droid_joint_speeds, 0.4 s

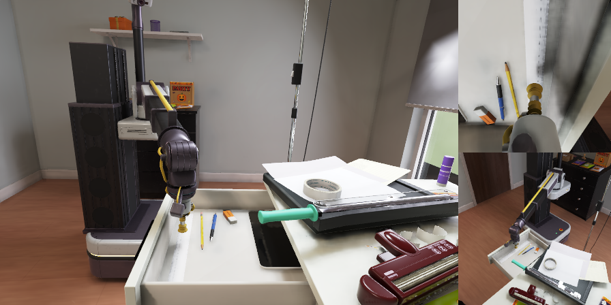R joints 71 84 180 180 0 -84 3, 316 -791 38, 0 0 -100, -96 -26 0, 40. Torso joints 468. Camera 394 -1347 401, 5 96 -27, 100 -4 4

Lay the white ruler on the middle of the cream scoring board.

[0.00, -0.01, 0.002, 0.002, 0.00, 0.00, 0.02, 0.00, 0.000]
